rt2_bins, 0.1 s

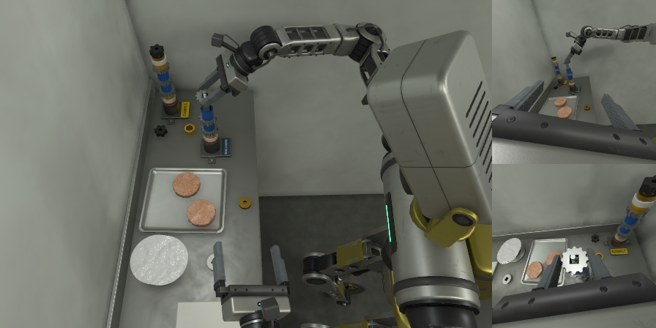R 528 -349 242, 72 23 -66, 30 -96 -1, 48. L 370 68 265, 25 -97 -7, -89 -20 -42, 110. Base. Camera 344 304 930, 6 -54 -84, -99 -11 0

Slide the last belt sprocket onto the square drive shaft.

0 128 128 120 128 128 128 167 128 128 128 128 128 128 0 128 128 128
